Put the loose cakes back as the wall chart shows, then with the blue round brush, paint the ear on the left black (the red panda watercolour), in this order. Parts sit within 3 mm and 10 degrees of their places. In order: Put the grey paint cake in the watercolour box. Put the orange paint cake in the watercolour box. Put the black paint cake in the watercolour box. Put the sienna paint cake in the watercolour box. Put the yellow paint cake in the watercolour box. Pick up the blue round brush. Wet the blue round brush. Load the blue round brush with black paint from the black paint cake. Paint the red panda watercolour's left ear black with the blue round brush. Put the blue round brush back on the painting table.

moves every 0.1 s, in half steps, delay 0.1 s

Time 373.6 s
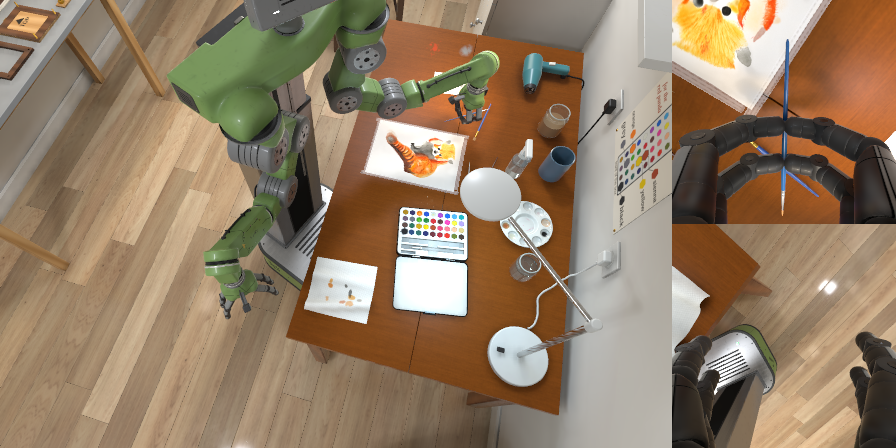C565 R432803332506599491411501454126t518426647i518574647m482574647r482426647e451771405 L608822504500600501469499595000t519507630i518493630m482493631r482508631e534772485

L496492504 B500500500
L500466496500498498500
L508436480502494496500
L513412454502484492500
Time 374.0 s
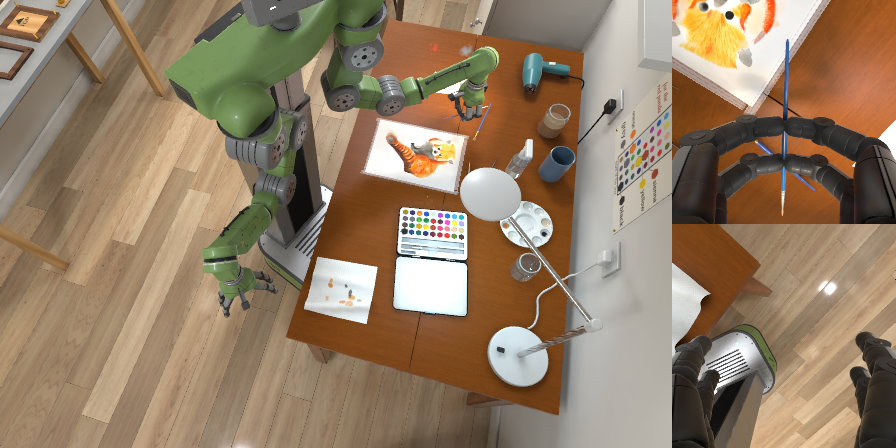C565 R431803333506599491411501454126t518426647i518574647m482574647r482426647e451771405 L608814503502600501467500594000t519507630i518493630m482493631r482508630e534769484

L514406432500474486500
L518414414498466480500
L520430402495462478500
Re500498500 L523444391491458476500e493500474
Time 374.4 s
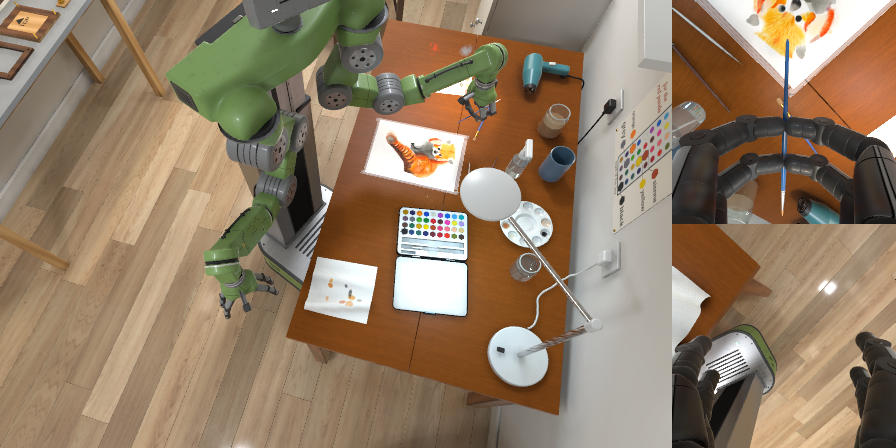C565 R431803332506599491411501454126t518426647i518574647m482574647r482426647e451771405 L613796485516599503446506584000t519507630i518493630m482493631r482508630e531762479

L527456383485456474500
L529466381479458472500
L529472381475458473500
L527478381471458475500
